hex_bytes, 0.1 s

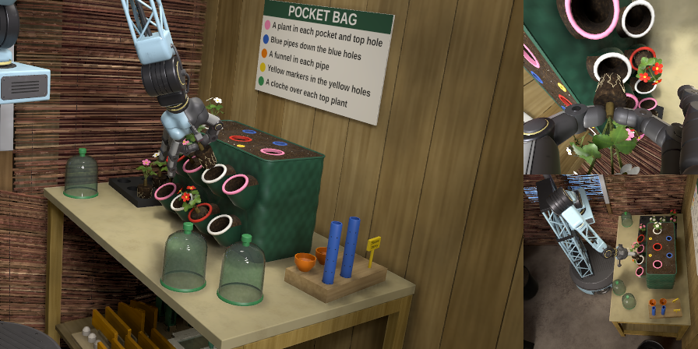R -119 392 1621, 30 71 64, -82 54 -21, 7, tips 0 -18 158, 30 99 175, 0 13 160, -30 102 174. Camera 682, 3 27 96, 99 -11 0

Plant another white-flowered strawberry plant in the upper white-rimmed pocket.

80C80D80B7FD8057F7FFF800800800800800800800800800800800800
